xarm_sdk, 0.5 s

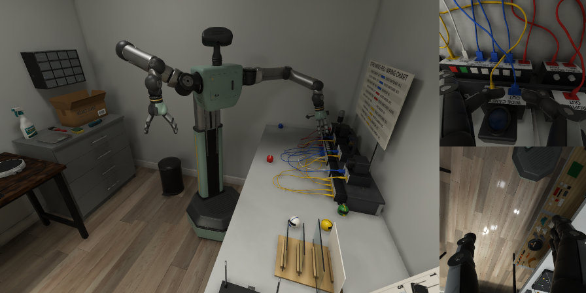R 268 -468 347, 0 0 -100, 42 91 0, 126, tips 0 -75 145, 23 74 147, 0 74 147, -23 74 147. L 463 627 157, 28 16 -95, -61 79 -4, 25, tips 0 23 129, 23 -98 133, 0 -20 131, -23 -102 129. Base. Camera 1271 -719 764, -76 45 -46, 52 85 -2
right.set_servo_cartesian([268.0, -468.2, 346.9, -180.0, -0.2, 155.0])
right.set_gripper_position(850)
right.move_thumb(0.0, -75.3, 145.1)
right.move_index(23.0, 73.7, 146.7)
right.move_middle(0.0, 73.7, 146.7)
right.move_ring(-23.0, 73.7, 146.7)
left.set_servo_cartesian([462.5, 626.7, 157.0, -177.4, 18.6, -141.4])
left.set_gripper_position(166)
left.move_thumb(0.0, 22.8, 128.7)
left.move_index(23.0, -98.2, 133.0)
left.move_middle(0.0, -19.6, 130.8)
left.move_ring(-23.0, -102.1, 129.5)
base.move(0.0, 0.0, 0.0)

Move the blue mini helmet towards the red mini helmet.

right.set_servo_cartesian([269.3, -468.1, 346.6, -180.0, -0.2, 155.0])
right.move_index(23.0, 73.6, 146.8)
right.move_middle(0.0, 73.6, 146.8)
right.move_ring(-23.0, 73.6, 146.8)
left.set_servo_cartesian([454.8, 620.2, 162.1, -177.4, 18.2, -141.4])
left.set_gripper_position(161)
left.move_thumb(0.0, 22.2, 129.0)
left.move_index(23.0, -102.4, 128.9)
left.move_middle(0.0, -19.4, 130.6)
left.move_ring(-23.0, -102.0, 129.6)
base.move(0.1, 0.2, 0.0)
